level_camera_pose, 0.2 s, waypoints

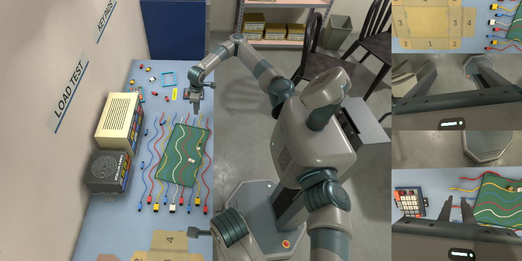R -8 1057 901, 0 100 0, -22 0 -98, 26. L 68 845 148, 0 100 0, -10 0 100, 128. Base. Camera 1119, -1 81 58, 100 1 0
R498764475500600500478500402026 L517711287500600500490500600128 B500500500

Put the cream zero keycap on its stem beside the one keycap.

R496764457500600500472500404026
